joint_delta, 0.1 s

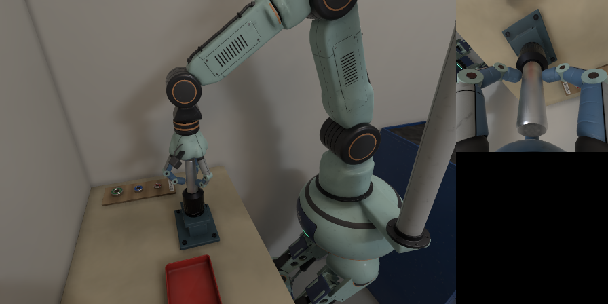R joints -5 9 109 -1 54 54, 415 36 167, 0 0 -100, 67 -75 0, 32, tips 0 -25 132, 21 12 132, -21 12 132. Torso joints 263. Base. Camera 395 576 570, -12 -85 -51, -99 14 0

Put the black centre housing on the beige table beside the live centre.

R501500500501500778499t500501500i500500500m500500500
